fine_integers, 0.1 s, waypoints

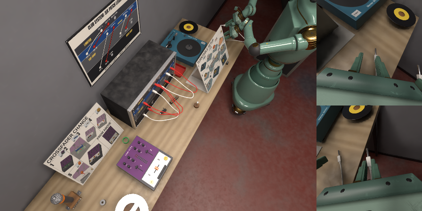R 489 -196 65, 68 4 -73, 5 -100 0, 13. L 523 -30 69, 68 3 -73, 4 -100 -1, 36. Base. Camera 868 1331 1298, 7 -45 -89, -99 -15 0
48928,-19565,6474,-29021,-790,-11443,1280,52287,-2958,6894,-28993,-452,-11497,3577,0,0,0

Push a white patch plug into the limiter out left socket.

48863,-19615,6444,-29017,-798,-11447,0,52368,-2996,6944,-29010,-468,-11444,3577,-6,-27,2
